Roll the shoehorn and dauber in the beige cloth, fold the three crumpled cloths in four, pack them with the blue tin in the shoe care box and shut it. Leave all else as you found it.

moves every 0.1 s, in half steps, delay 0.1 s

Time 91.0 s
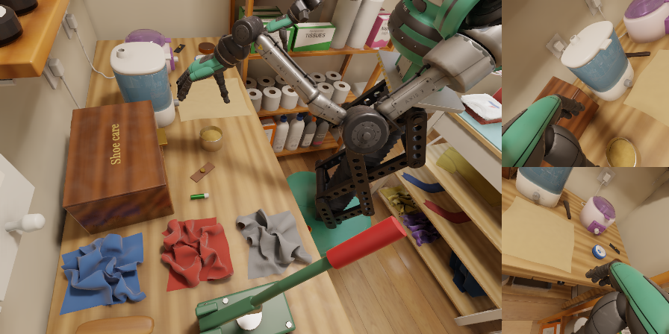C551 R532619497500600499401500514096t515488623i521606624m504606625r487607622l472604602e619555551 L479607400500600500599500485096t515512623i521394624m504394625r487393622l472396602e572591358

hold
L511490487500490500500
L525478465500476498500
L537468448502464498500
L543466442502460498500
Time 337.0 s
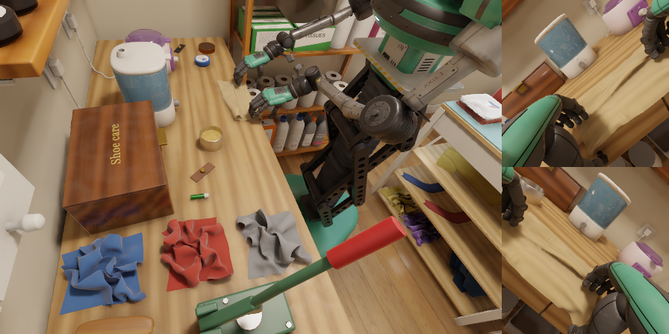C551 R510649486473596488412471462062t515508624i521585625m503586626r488586622l472588609e616578526 L525650439471596496595529513062t515492624i521415625m504415625r487414622l472412609e588589365

hold
hold
hold
R504504500495500511500t500498500i500502500m501502499r500502500l500502500 L502504500499500512500t500502500i500498500m500497500r500498500l500498500
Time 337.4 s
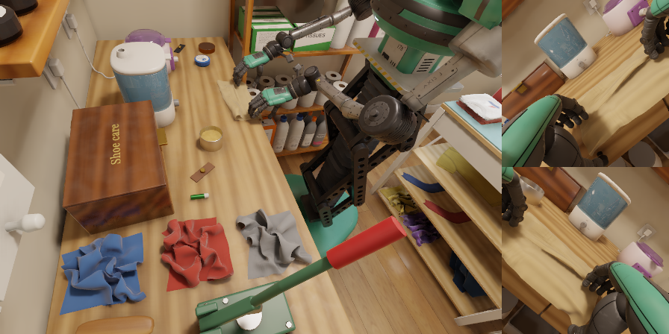C551 R509649485474596488412471462062t515508624i521585625m503586626r488586622l472588609e616578526 L525650439471596496595529513062t515492624i521415625m504415625r487414622l472412609e588589365

R504512500490502523500t500497500i500503500m501503499r500503500 L502510500496500522500t500503500i500496500m500496500r500497500l501500500
R506516503489502529500r500503500l500502500 L504516500495500529500i500497500r500497500l500499500
R506516503489502529500m500501500 L504514502495500531500l500498499
R508516503489502529500l500501500 L504516500497500530500
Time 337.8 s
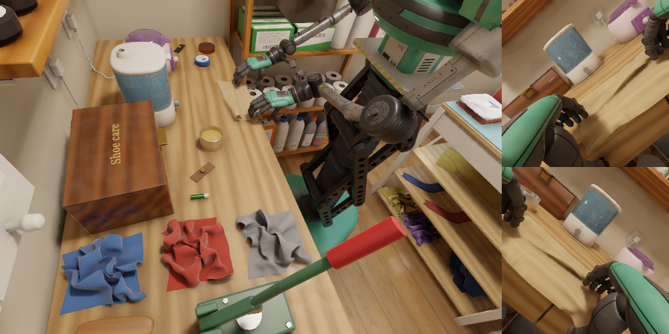C551 R509651485457589482418454465067t515506624i521588625m504588625r487589622l472589609e614574531 L525652439455589493588546512068t515495624i521412625m504411625r487411622l472410609e590590368

R506516501487504529500 L504516500497500530500l500499500
R506516501487504529500 L502514500497500530500
R504512502489502527500 L502514500497502528500
R504508500494500519500 L502508500496502518500
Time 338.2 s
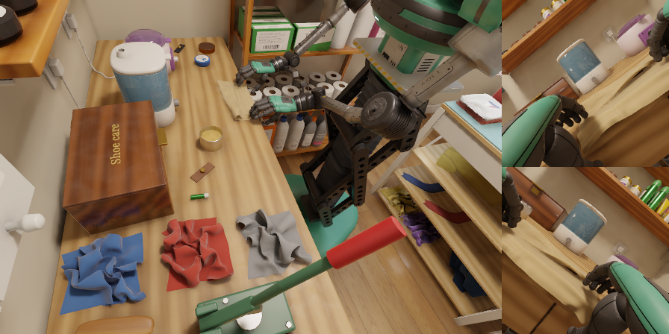C551 R510654486440577476429436472068t515505624i521588625m504588625r487589622l472591609e609575531 L524655439437578492577563511068t515495624i521412625m504411625r487411622l472409609e593591373

hold
hold
hold
R486502501496500504500t500501500i500499500m500499500r500499500l500499500 L487498495500500502500t500499500i500501500m500501500r500501500l500501500e508504501
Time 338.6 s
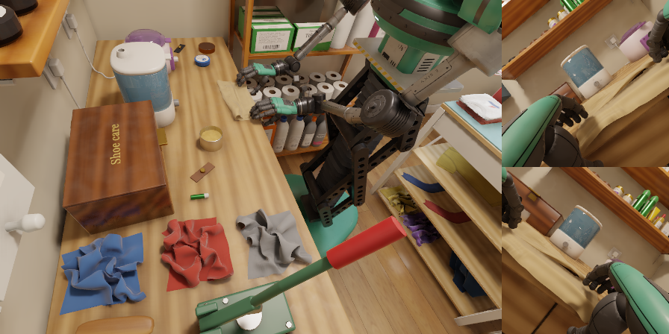C551 R510654486438574476431433472068t515505624i521588625m504588625r487589622l472591609e609575530 L524655439435575491575566509068t515495624i521412625m504411625r487411622l472409609e593591375

R474504500495500511500m500500501r500498500l500498501 L477494492500500504500t500498500i500502500m500502500r500502500l500502501e512504501
R470500499495500511500t500506500i500497500m500499500 L473494491500500504500t501494500i500503500m500501500e510504501
R475498494499500506500t500501500i500499500m500499500 L477494492500500504500t500498500i500501500m500502500e502502502
R484498496 L485498495m500501500e500502504
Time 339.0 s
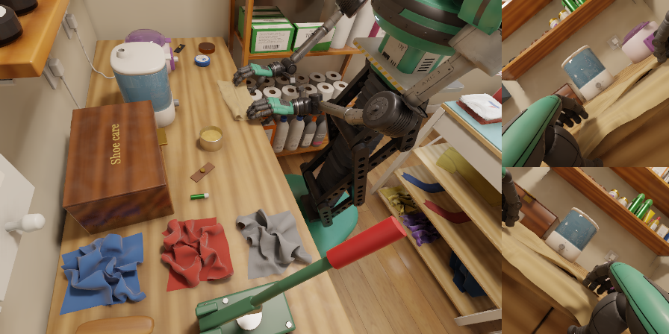C551 R505654486433570474435428474063t515509624i521586625m504587625r488587622l472589609e604578528 L520654438433574491573568510063t515491624i521414625m504413625r487413622l472411609e595592375

Rt500501500i500498500m500497500r500497500l500499500 Lt500499500i500502500m500503500r500503500l500502500
R502496500t500505500m500499500r500494500l500494500 L502496502t500496500m500501500l500503500
R504494502t501512500i500494500m500498500 L506494501t500490500i500505500m500502500r500505500l500505500
R504494502t501521498i500489500m500495500r500496500l500495500 L506494499t500497500m500504500l500503500
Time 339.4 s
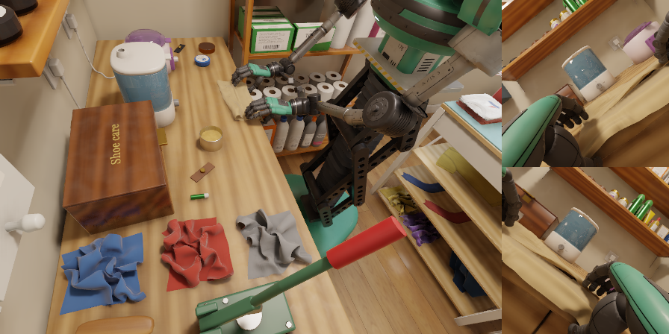C551 R504654485433570474435428474057t515512624i521583625m504585625r488582622l472583610e604578528 L519653438433573491573568510057t515488624i521416625m504415625r487416622l473414609e595592375

R504496502t501519497i500489499m500494499r500496500l500497500 L504496500t500494500i500505500m500503500r500506500l500505500
R504492502t500512498i500494499m500495499r500495500l500496500 L504496500t501487498i500509499m500506499r500506500l500505500
R502488502500500500500t500504500i500498500m500496500r500493500l500493500 L506496501t501484498i499509499m500505499r500505500l500505500
R502486502m500497500r500494500 L508496501500500498500t500503500i500501500m500502500r500502500l500501500
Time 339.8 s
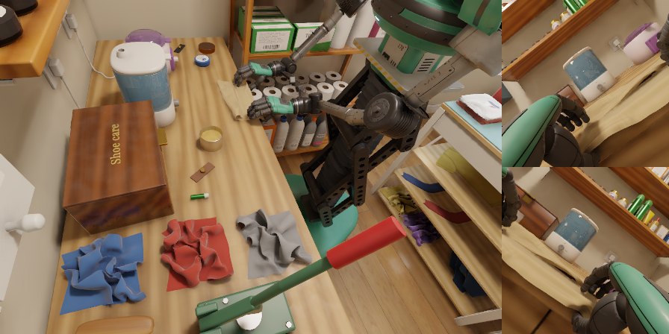C551 R506653486434570474435429474038t516523623i521573624m504579624r488576622l472578610e606577529 L521652438433573491573568510038t516477623i521426624m504421624r487423622l473421609e595592374

R504488502500500498500t499495501i500500501m500499501r500498500l500499500 L506496501i500501501m500504501r500503500l500503500
R506490501500500496500m500496501l500501500 L506496499t499509501m500504501
R506492501502500496500t500502500i500499500m500499500r500497500l500497500 L508494501i500504500m500505500r500505500l500504500
R506494503504500496500t500510498i500496499m500498499r500497500 L508494501m500505500l500504500
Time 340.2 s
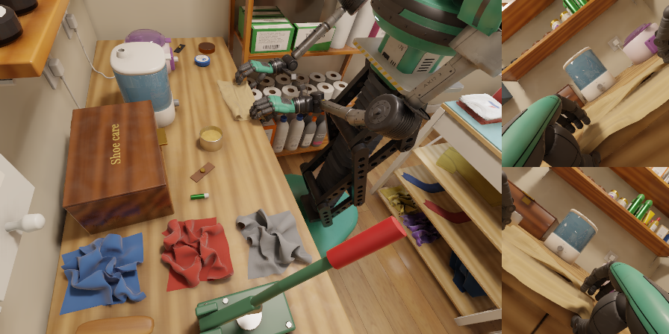C551 R507651486435571474434430474040t515520624i521573625m504576625r488573622l472576610e607575531 L522652438433574491573567510043t515484624i521427625m504425625r487426622l473424609e596592373

R506494501504500496500t500501500i500498500m500498500l500499500 L508494503500500498500t500493500i500503500m500501500r500505500l500505500
R506494501501500494500t500501500i500496500m500496500r500498500l500498500 L508494501t500497500i500501500m500502500r500502500l500501500
R506494501501500494500t500500501m500494500r500495500l500496500 L506494501t500493500i500504500m500505500r500505500l500504500
R504494502502500496500i500496500m500495500r500496500 L504494500500500498500i500504500l500504500
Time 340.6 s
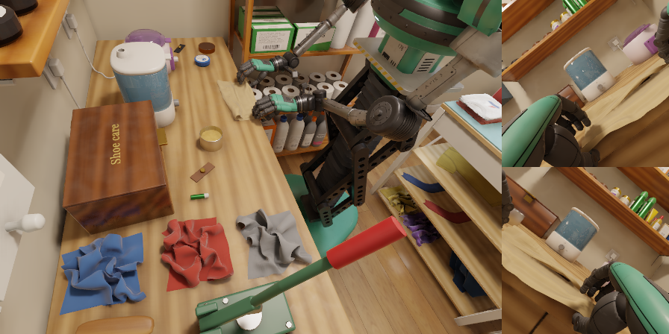C551 R508650487438574475431433473031t515524624i521569625m504572625r488569622l472572610e609573532 L524650439434575491574567510035t515480624i521430625m504429625r487431622l473428609e597593372

R504496502502500496500t500503500i500496500m500496500r500495500l500495500 L504494500t500493500i500504500m500505500r500505500l500505500
R502494502t500503500i500496500m500496500l500496500 L504494500502500496500t500496500i500504500m500505500l500504500
R502494502502500498500t500503500i500496500m500496500r500495500l500494500 L504496500t500496500i500504500m500505500r500505500l500505500
R502496502502500496500t500503500i500496500m500496500 L502496500502500496500t500496500i500504500m500505500
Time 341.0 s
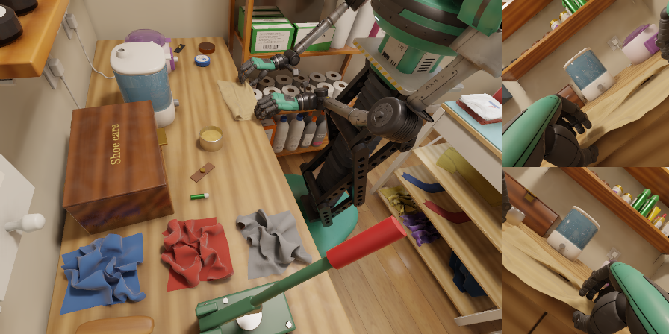C551 R509649487439576476430435472023t515528624i521564625m504566625r488564622l472566610e610572533 L525650438436576492575565510023t515474624i521435625m504436625r487436622l472434609e597593370

R502498502t500503500i500496500m500496500r500495500l500495500 L502496500500500496500t500496500i500504500m500505500r500505500l500505500
R502496500502500496500t499504500i500496500m500496500 L500498500500500496500t500495500i500505500m500504500
Ri500496500m500496500r500495500l500495500 L500498500t500496500i500505500m500505500r500505500l500505500
R500498500502500496500t500504500i500496500m500496500r500494500l500494500 L500498500502500496500t500495500i500505500m500505500r500506500l500506500
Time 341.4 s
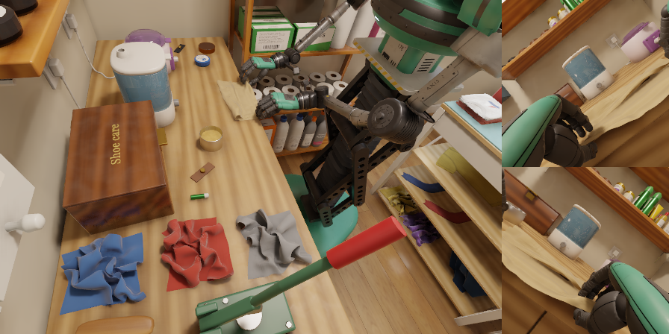C551 R509648487442578477428437471014t515532624i521559625m504562625r488559622l472560610e611571533 L525649439437578492577563510012t515469624i521441625m504441625r487441622l472439610e597593370

Rt500504500i500496500m500496500r500494500l501494500 Lt500495500i500505500m500505500r500506500l500506500
Rt500504500i500495500m500496500r500494500l501493500 Lt500495500i500505500m500505500r500506500l500506500
Rt500504500i500495500m500496500r500494500l500494499 Lt500495500i500505500m500506500r500506500l500506500
Rt500504500i500495500m500495500r500494500l500494499 Lt500495500i500505500m500506500r500506500l500506500
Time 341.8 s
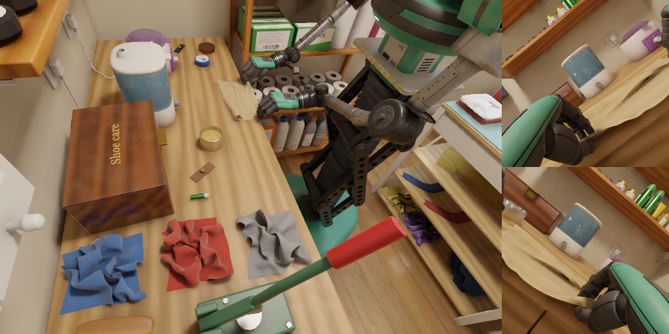C551 R509648487443579477427438471004t515536624i521554625m504557625r487551622l472552610e611571533 L525649439439579492578562510001t515463624i521446626m504448626r487449622l472447610e597593369

Rt500504500i500495500m500495500 Lt500495500i500505499m500506499
Rt500504500i500495499m500495500 Lt500495500i500506499
Rt500505500i500495499m500495500 Lt500493499
Rt500506500m500495500 Li500503499
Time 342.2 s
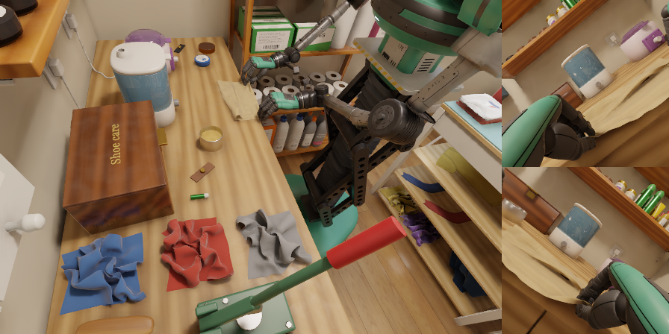C551 R509648487443579477427438471000t515539625i521551626m504551625r488547622l472549609e611571533 L525649439439579492578562510000t515461626i522449626m504452626r487453622l472451610e597593369

Rt500507500m500496500 Lt501485494i499508497m501504498
Rt500506499i500497499m500499499 Lt502475490i498514495m501507497
Rt502515495i499491497m500496498 Lt503471487i498516493m501508496
Rt503526490i498485494m500491496 Lt502472487
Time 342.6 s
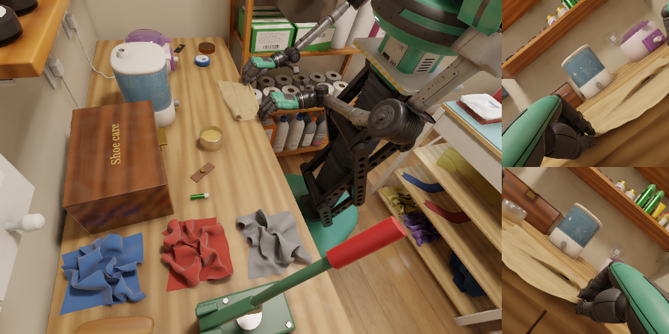C551 R509648487443579477427438471000t515540626i522551626m504550626r488547622l472549609e611571533 L525649439439579492578562510000t516459625i523448626m504453626r487453622l472451610e597593369

Rt503532487i497481492m501490496
Lt502475488m501507496
Rm501491495
hold
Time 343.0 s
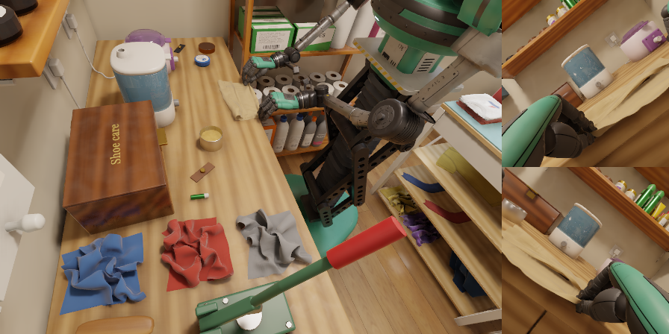C551 R509648487442579477427438471000t515542626i523550626m505548626r488547622l472549609e611571533 L525649439439579492578562510000t517455624i527450626m505452626r487453622l472451610e597593369

hold
Rt503531486
hold
R496488500503500494500 L498490498501500492500
R492470499506498483500 L494474497502500482500
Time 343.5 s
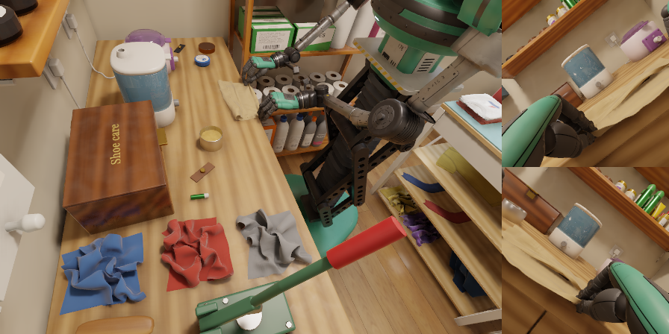C551 R509648487443579477427438471000t514542626i523550626m503548626r488547622l472549609e612571534 L525649439439579492578562510000t517455624i527450626m506452626r487453622l472451610e597593369

R482454496510498475500 L485462493503498474500
R473446491511498471500 L477456494503500470500e481490474
R463444488513498469500 L467456491505500465500e474488478
R454446484515498464500 L457456490506500461500e468486485
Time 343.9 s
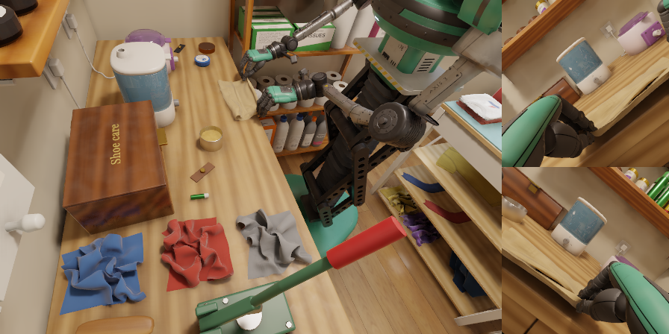C551 R506640486457589482418454466000t515542625i523550626m503547626r488547622l472549609e618575528 L522642438454589493588546512000t517455624i527450626m506452626r487453622l472451610e594591364

R442456483516500462500 L448464485506500459500e465484493
R434468482516502462500 L442470485504500461500
R428482481516502462500t503530487i496483492 L438482486504500461500
R426496481515500464500 L436490486505500463500
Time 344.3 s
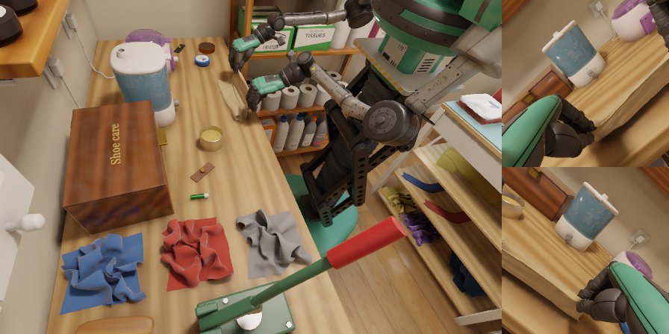C551 R495632483481598492410479462000t515543625i523551626m503548626r488547622l472549609e603586519 L513636435480598497597520513000t517454624i527449626m506452626r487453622l472451610e586588364

R428510483515500466500e377512472 L438502484507500465500
R434522482515500468500 L444514483507500465500
R446532481513500471500 L452526484505500467500e454466524
R454536486512500475500 L459530490503500472500e452462521
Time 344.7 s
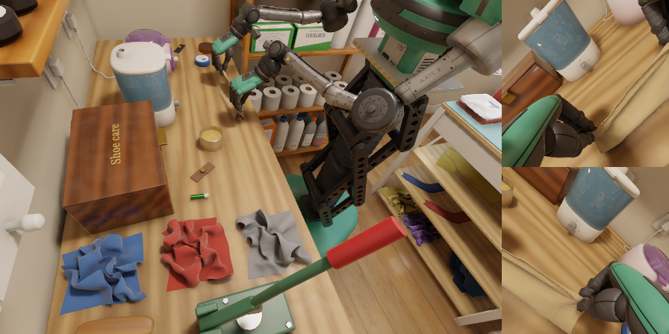C551 R482635480504600502408505462000t515545625i522553626m502548626r488547622l472549609e580587512 L502638432505600501599495513000t517454623i527449626m506452626r487453622l472451610e578582369

R467538491510500479500 L469528491502500478500e458464518
R477536494507500485500 L477524494502500484500e469472517
R489526495503500492500 L488514497503500490500e483482512
hold
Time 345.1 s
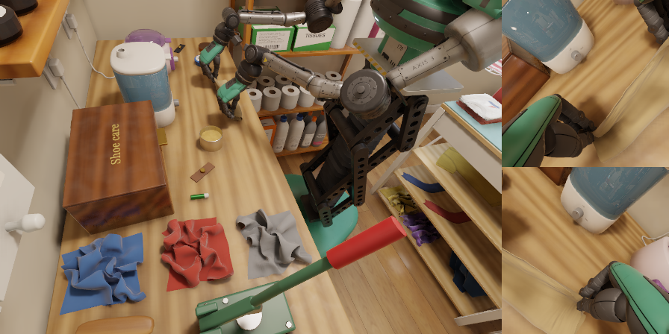C551 R476643478518598507409520462000t515545625i522553627m502548626r488547622l472549609e569586506 L496643431520598502597480513000t517454623i527449626m506452626r487453622l472451610e571576373

R500502500502500500500
R500498500
L500500498
hold
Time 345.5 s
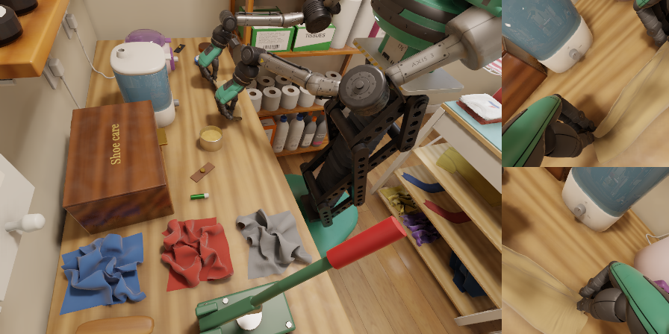C551 R476644478519598508410521463000t515545625i522553627m502548626r488547622l472549609e569586506 L496643431521598503597479513000t517454623i527449626m506452626r487453622l472451610e571576373

hold
hold
L500500498
hold
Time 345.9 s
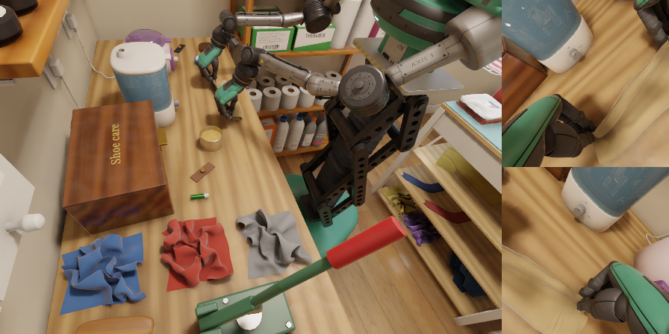C551 R476644478519598508410521463000t515545625i522553627m502548626r488547622l472549609e569586506 L496643430521598503597479513000t517454623i527449626m506452626r487453622l472451610e571576373

hold
hold
hold
R496506500496500498500 L494508497504498500500
R490512499494502497500 L487514495506498501500e494494497
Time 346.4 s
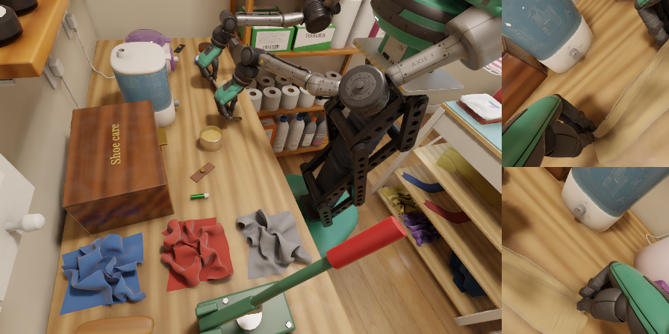C551 R476644478519598508410521462000t515545625i522553627m502548626r488547622l472549609e568586506 L496644430521598504597479513000t517454623i527449626m506452626r487453622l472451610e571576373

R488514497 L487518495e490490499
R490512497498500500500t503527488m502492496 L487516495502500502500t501478489e490488501
R492508497496500504500t502518492i498486494m502497497r500504500l499504501 L490512497500500504500t500486494i493510496m499504497r500496500l500497500e494492499
R492504497495500509500t501501498i499500499m501506499r500510500l499509501 L490506499499500510500t499502499i494499499m499494499r500493499l499492500e495496494
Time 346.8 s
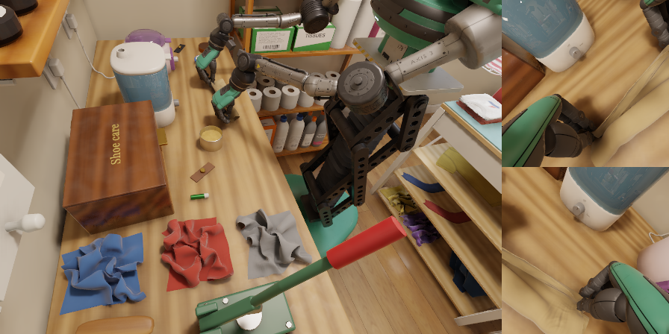C551 R473646477520598505410520462000t515545625i522554627m503548626r488548622l472549609e566585504 L493647429519598506597480513000t517454623i526449626m506452626r487452622l472450610e569574373

R494502499495500511500t500488499i499509500m501512500r500513500l501510500 L492502499499500512500t499513501i496491500m498489499r500488500l500487500e497498490
R492500497495500513500t499496500i498498499m501502500r500502500l501502500 L492500499499500512500t499507501i497502498m499496500r500497500l500497500e497496490
R494500497497500514500t499491500i499501498m501505500r500503500l500504500 L492500497497500512500t499512502i498498498m499491501r500494500l501495500e495494492
R495502494499500514500t500491501i499505499m500507500r500506500l500507500 L492500501495500513500t499510501i499493500m500491501r500492500l500493500e496494496
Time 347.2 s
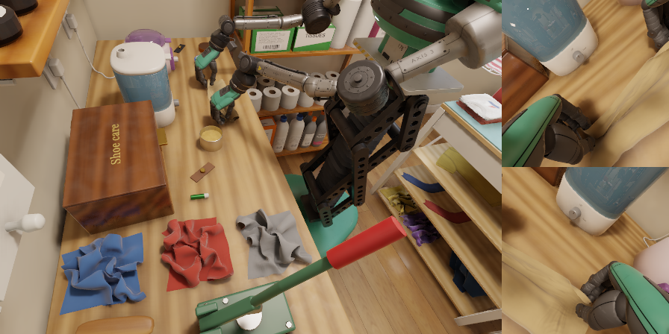C551 R472647477512599501408511462001t515539624i521555626m504555626r487556622l472557610e569586504 L491648429511599505598489513003t515462624i521445625m504444625r487444622l472442610e568573371

R494500497499498514500t500488500i500511500m500512500r500508499l500510500 L492498501493500513500t500511500i500489500m500489500r500489500l500493500e494494499
R492500497499498512500t500498500i500502500m500502500r500502500l500502500 L492498501493500513500t500501500i500498500m500498500r500498500l500498500e494494501
R487498495497500514500t500497500i500503500m500503500r500504500l500504500 L488500497495500513500t500503500i500496500m500497500r500496500l500495500
R481498494495500515500t500496500i500504500m500503500r500505500l500505500 L481500494497502512500t500503500i500497500m500497500r500497500
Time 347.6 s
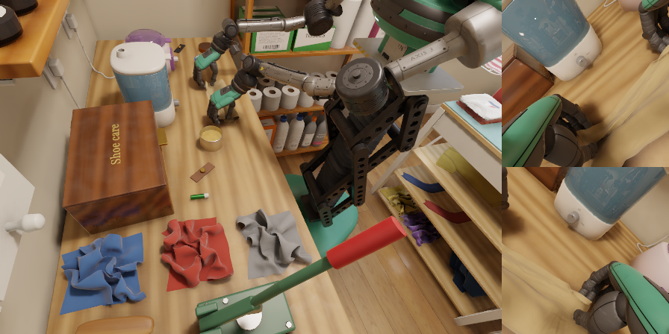C551 R469647476502600501408502461016t515531624i521562625m504563625r487562622l472564610e571588504 L489648429502600501599498514018t515470624i521437625m504437625r487437622l472435610e567572371

R477496494497500510500t500495500 L477498492497500510500
R475494494497500506500r500503500 L477494492499500508500
R483494494 L484494496
hold
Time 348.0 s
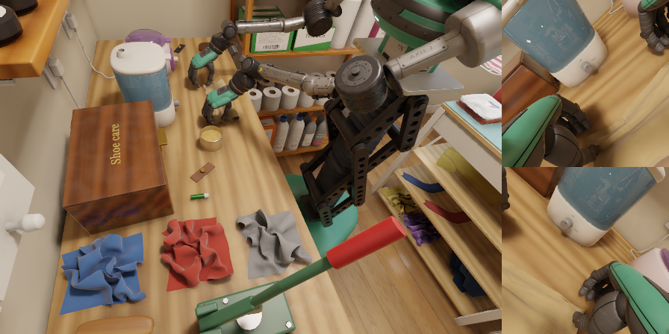C551 R465646475497600498408496461026t515526624i521567625m504567626r487568622l472569609e569587503 L484647427496600500599504513026t515474624i521433625m504433625r487433622l472431610e567571372

L500500500
hold
hold
hold
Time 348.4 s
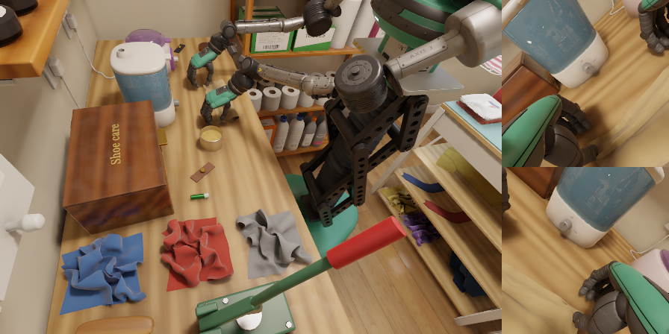C551 R465646474497600498408496461026t515526624i521567625m504567626r487568622l472569609e569587503 L484647427496600500599504513026t515474624i521433625m504433625r487433622l472431610e567571372

hold
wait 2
R494480499t500498500i500502500m500502500r500502500l500502500 L496478500t500502500i500498500m500498500r500498500l500497500
R492460499 L494456499t500503500i500497500m500497500r500497500e486482481
R506448501t500493500i500507500m500508500r500507500l500508500 L506446501t500508500i500492500m500492500r500492500l500492500e487482469
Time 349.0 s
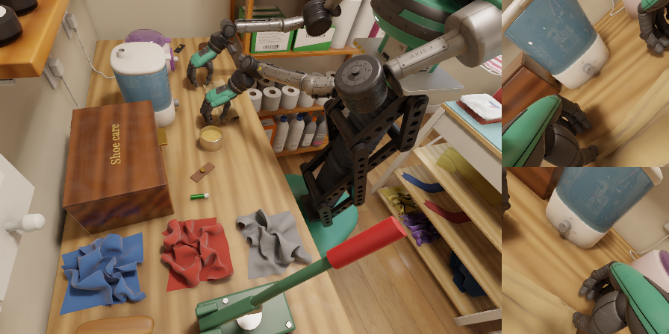C551 R464643474497600498408496461028t515525624i521569625m504568626r487569622l472571610e569587504 L483643427496600500599504513029t515475624i521431625m504431625r487431622l472429610e566570370

R527452507t500492500i500507500m500508500r500508500l500508500 L526452503t500508500i500492500m500493500r500492500l500492500e494490462
R539456512i500506500 L541456506
R539458512 L541458506
R525472508 L526472503
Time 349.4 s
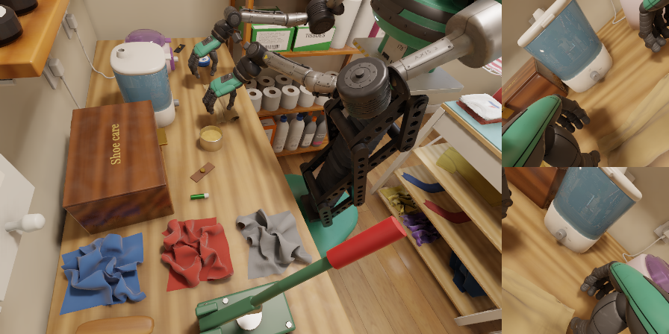C551 R470633476496600499408496461043t515518624i521576626m504576626r487577622l472579610e575587509 L490634428496600500599504513043t515482624i521424625m504424625r487423622l472421610e565569363

hold
L500500500
R498500500
hold
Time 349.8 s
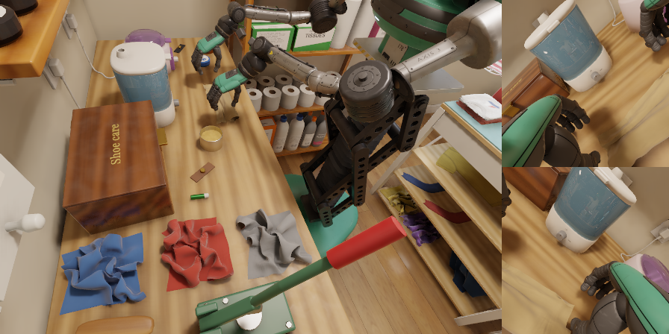C551 R471632476497600498408496461044t515517624i521576626m504576626r487577622l472579610e576587510 L491633428496600500599504513044t515483624i521424625m504424625r487423622l472421610e566569362

R508504503t500495500i500505500m500505500r500505500l500505500 L504504504t500505500i500495500m500494500r500495500l500495499
R521514506500496500500t500490500i500510500m500510500r500510500l501508500 L511514511500504500500t500510500i500490500m500490500r500490500l501491500
R531522509500492500500 L518522518500506500500
R535526513500490500500 L520526522500508500500
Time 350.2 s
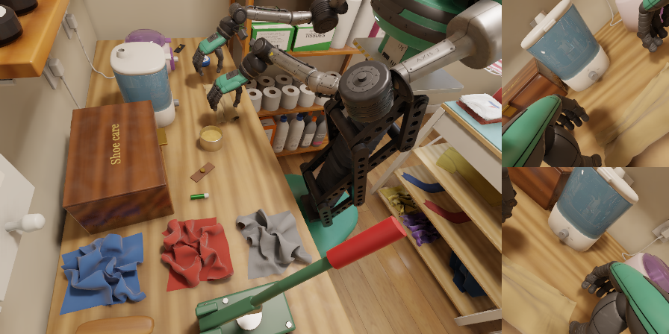C551 R475635477497600498409497459060t514510624i521585626m504585626r487585622l473586610e578587511 L493635430497600500599503511060t514491624i521415625m504416625r487415622l472412610e566570363

R533526513500492500500l500503500 L520526522500506500500l500499500
R533526511500492500500 L518526520500506500500
R529530507500494500500t501498500i500501500m500501500r500501500l499502500 L516530519500506500500t500501500i500499500m500498500r500499500l500499500
R520540504 L511540513
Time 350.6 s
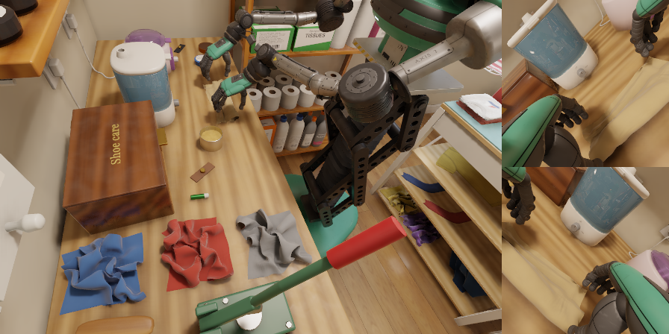C551 R481640480497600498411496454064t515507624i521586626m504586626r487587622l473589609e584587514 L496641434497600500600503507064t515493624i521414625m504414625r487413622l473411609e568572365

R510542503i500501500 L507542505l500499500
R502536500 L502536502
R500522500 L502524500
R500510498 L500512500
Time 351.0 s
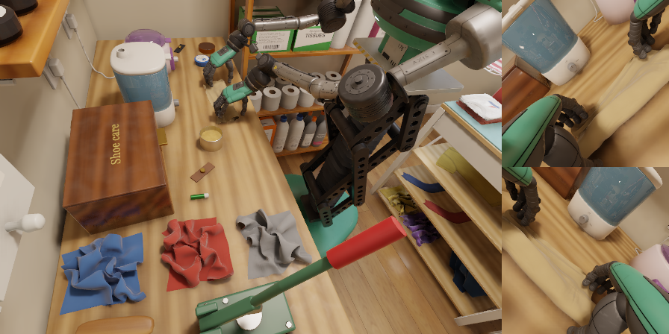C551 R482647480497600498411496454066t515506624i521587626m504587626r487587622l472589609e585588513 L497648435497600500600503506065t514493624i521413625m504413625r487413622l473411609e570575368

L500502500
hold
Rt500502500r500497500l500498500 Lt501498500i500501500r500504500l500503500
R500500500t500506500i500497500m500498500 L500500500t501493500i500504500m500502500r500506500l500505500
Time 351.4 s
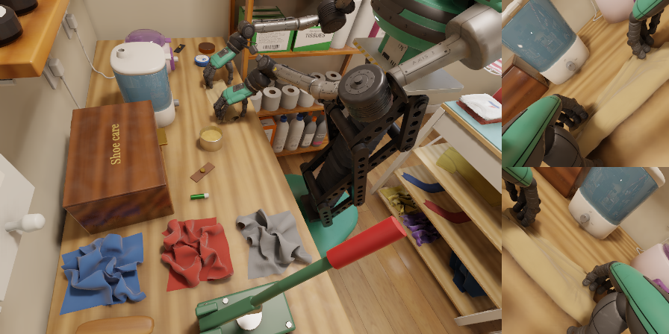C551 R482648480497600498411496454066t515506624i521587626m504587626r487587622l472588610e585588513 L497649435497600500600503506065t515493624i521413625m504412625r487413622l473412610e570575369

Rt500502500i500498500r500498500l500500499 Lt500498500i500503500r500502500l500499500e496494498
Rt500503500l500502499 Lt500496500r500503500l499501499
Rt500499500i500499500m500499500 Lt500502500m500502500r500498500l499496498
hold
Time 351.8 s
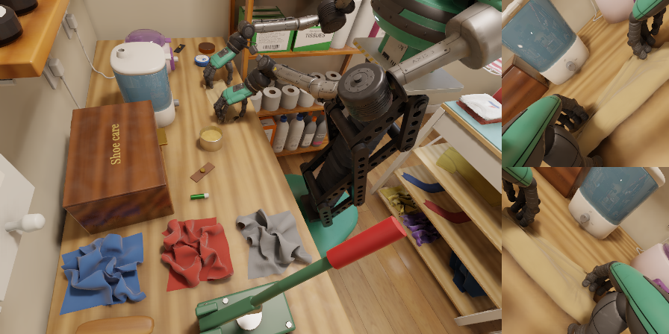C551 R482648480497600498411496454060t515510624i521585626m504585626r487585622l474584611e585588513 L497649435497600500600503506058t515489624i521416625m504415625r487417622l473418611e569574369

Rt499500500i500501500r500497500l499501499 Lt499500500m500501500r500502500l499497498
Rt500505500i500498500m500499500l499500499 Lt500494500i500503500r500505500l499501498
Rt500502500m500498500r500498500l499505498 Lt500498500m500502500r500502500l499496499
Rt500503500i500498500r500499500l499502498 Lt500497500r500504500l499500498
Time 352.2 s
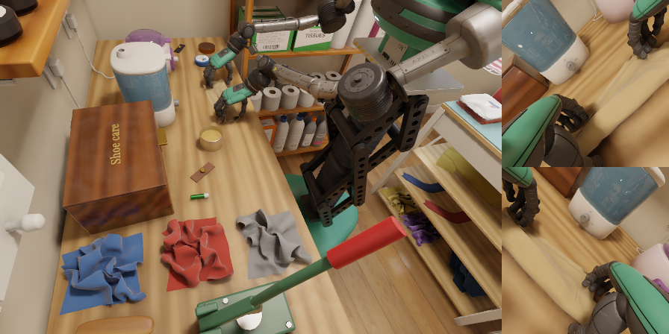C551 R482648480497600498411496454057t515512624i521583626m504584626r487582622l474582611e585588513 L497649435497600500600503506055t515487624i521418625m504416625r487419622l473418610e569574369

Rt500508499i500496499m500496499 Lt500501500m500503500r500499500l500498499
Rt500502500i500499500m500499500l499502499
Rt500506500i500496500m500498500r500497500l499498499 Lt500498500i500503500m500504500r500501500l500502500
Rt500499500i500500501m500500501r500496500l500496500 Lt500495500m500501500r500504500l500506500
